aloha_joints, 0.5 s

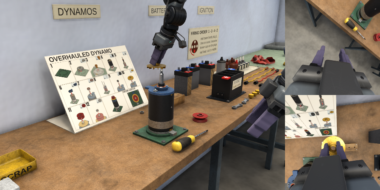R joints 66 58 -90 97 -60 -38 156, 519 -389 214, 36 -24 -90, -56 -83 -1, 27. L joints -38 12 -10 127 -17 -56 20, 293 147 153, 45 -24 -86, -27 -95 13, 50. Torso joints 617. Base. Camera 562 771 427, 1 -95 -30, -100 -1 -1
[-0.656, 0.217, -0.176, 2.219, -0.303, -0.981, 0.349, 0.53, 1.153, 1.017, -1.578, 1.699, -1.044, -0.669, 2.718, 0.28, 0.617, 0.000, 0.000, 0.000]

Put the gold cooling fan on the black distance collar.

[-0.657, 0.217, -0.175, 2.220, -0.304, -0.982, 0.350, 0.53, 1.244, 0.861, -1.557, 1.841, -1.267, -0.691, 2.851, 0.00, 0.616, 0.000, 0.000, 0.000]
